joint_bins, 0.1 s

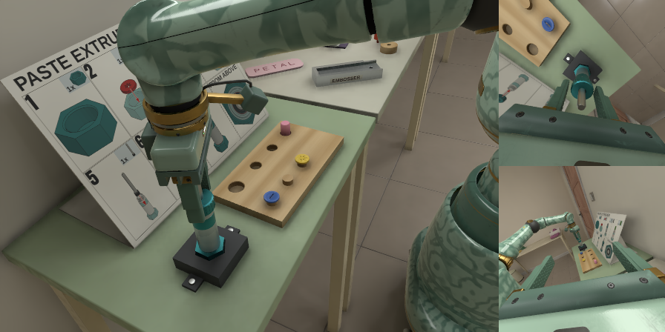R joints 36 28 0 142 -118 81 -19, 400 -96 328, 36 93 -7, 92 -37 -16, 110. L joints -54 124 43 60 -91 91 165, 539 540 124, 1 -1 -100, -30 95 -1, 47. Torso joints 292. Base. Camera 316 859 478, 32 -71 -63, -94 -34 -9

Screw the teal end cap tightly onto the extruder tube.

128 128 128 128 128 128 128 255 128 128 128 129 128 128 129 79 128 128 128 128
